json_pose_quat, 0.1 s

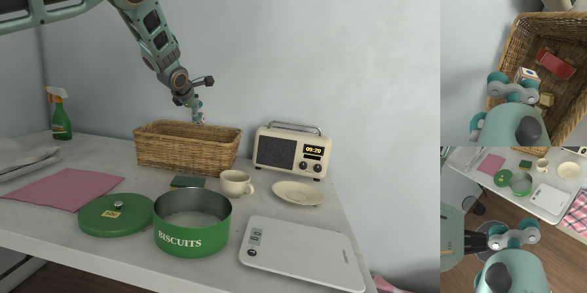R 462 -86 450, -2 69 -72, 100 2 -1, 40. L 679 663 206, 65 44 -61, -35 -55 -76, 0. Camera 292 -125 349, 51 81 -29, 86 -51 8
{"right": {"position": [0.462, -0.086, 0.450], "rotation": [0.269, -0.653, -0.660, -0.256], "gripper": 0.040}, "left": {"position": [0.679, 0.663, 0.206], "rotation": [0.357, -0.842, 0.315, -0.255], "gripper": 0.000}}

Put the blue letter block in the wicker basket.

{"left": {"position": [0.700, 0.705, 0.191], "rotation": [0.348, -0.852, 0.316, -0.229]}}
